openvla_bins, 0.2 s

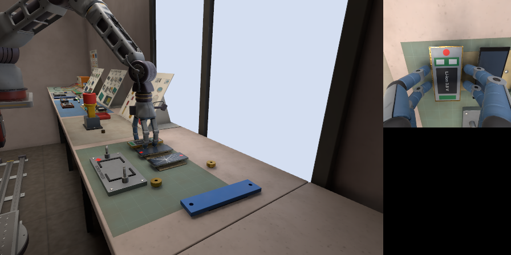R -176 48 796, -3 96 27, 56 24 -79, 65, tips 18 -41 147, 18 41 147, -18 41 147, -18 -41 147. Base. Camera 290, 3 -96 -27

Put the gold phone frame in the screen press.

128 128 128 128 128 128 115 128 132 128 128 124 128 128 124 128 128 132 128 128 128 128
